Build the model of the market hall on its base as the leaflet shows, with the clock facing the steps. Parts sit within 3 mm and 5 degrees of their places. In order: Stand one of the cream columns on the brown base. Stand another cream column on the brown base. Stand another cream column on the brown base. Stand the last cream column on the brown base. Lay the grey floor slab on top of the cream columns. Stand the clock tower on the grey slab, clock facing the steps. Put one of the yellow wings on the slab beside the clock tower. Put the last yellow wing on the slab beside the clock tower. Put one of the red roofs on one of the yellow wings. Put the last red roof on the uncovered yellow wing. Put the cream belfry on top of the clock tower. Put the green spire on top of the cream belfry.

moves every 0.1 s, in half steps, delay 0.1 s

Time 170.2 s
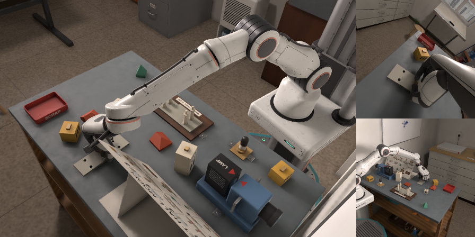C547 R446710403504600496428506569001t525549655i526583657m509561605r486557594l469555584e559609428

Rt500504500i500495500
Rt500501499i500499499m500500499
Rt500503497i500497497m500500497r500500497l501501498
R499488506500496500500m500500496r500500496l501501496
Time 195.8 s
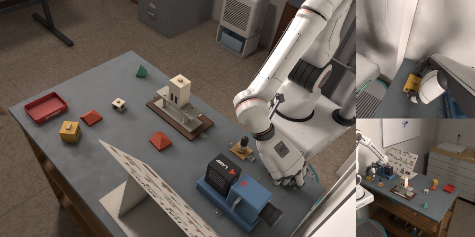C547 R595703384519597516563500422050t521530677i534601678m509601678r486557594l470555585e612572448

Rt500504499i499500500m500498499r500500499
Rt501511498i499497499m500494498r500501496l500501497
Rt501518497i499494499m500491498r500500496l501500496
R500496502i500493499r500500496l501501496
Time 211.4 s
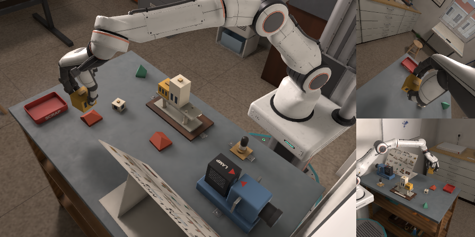C547 R437661424498600499420499560046t522532676i534600678m509600678r486560580l469560573e564597440

R630470522503524496500
R632474522501524496500
R632476524501524494500
R631478526501524494500
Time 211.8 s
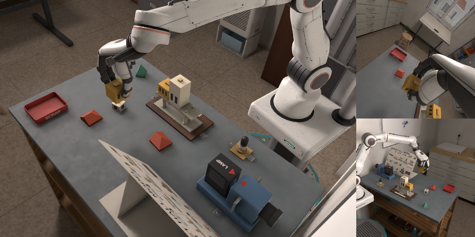C547 R465655429498600499432499574046t522532676i534600678m509600678r485561579l469560572e586581445

R632480524501522494500
R630484524501520494500
R632486524503522494500
R633486526503524494500
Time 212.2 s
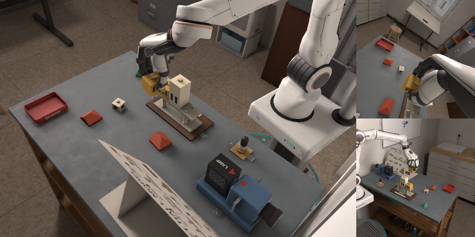C547 R493651434498600499445500584046t522532676i534600678m509600678r485561579l469560572e606572452

R631486526501524496500
R631488526501526496500
R631490526501530494500
R629494526501536494500
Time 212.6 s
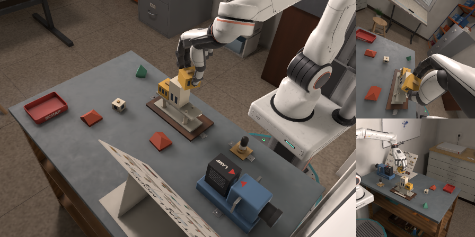C547 R521649439497600500462499593046t521532676i534600678m509600678r485561579l469560572e626570461

R626500525499544494500
R602508521501552494500
R567516514501558494500
R513530504501560492500
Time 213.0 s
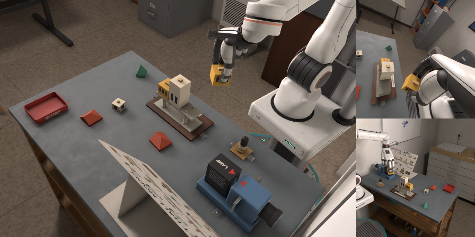C547 R545649443497600499496500600046t521532676i534600678m509600678r485561579l469560572e637571469

R460542497499560494500
R426554491499560494500
R417562489501558496500
R421572488500554498500
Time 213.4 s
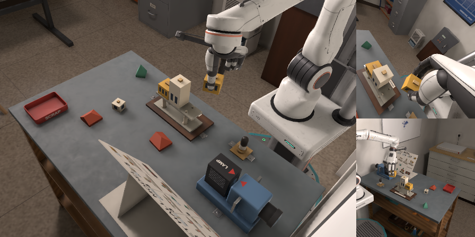C547 R536659442500600500540500591046t521532676i534600678m509600678r485561579l469560572e620570458

R437580489500550500500
R457576490500540502500
R477562494497526504500
R491536496497514504500
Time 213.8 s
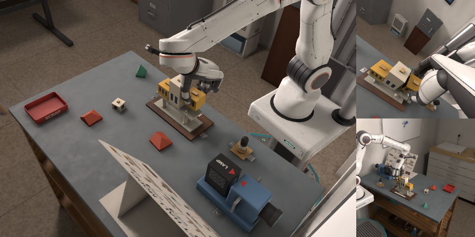C547 R523675440501600501569499573046t521532676i534600678m509600678r485561579l469560572e595576448

R498514498
hold
hold
hold
